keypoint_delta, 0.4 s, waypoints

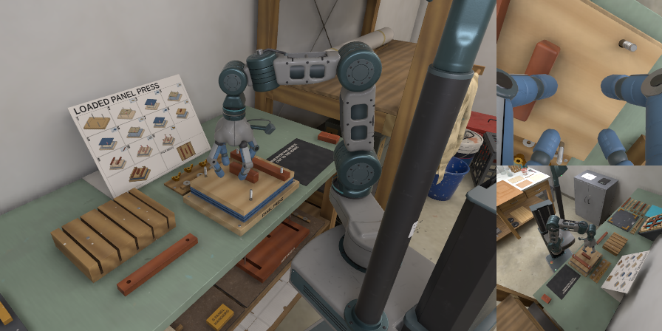R -30 532 820, -1 100 0, -83 0 -55, 65, tips 0 -42 158, 42 0 157, 0 42 158, -42 0 158. Base. Camera 666, 1 54 84, 100 -2 0

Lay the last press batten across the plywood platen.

R429526402476501529526500469t500500500i500500500m500500500r500500500 B500500500
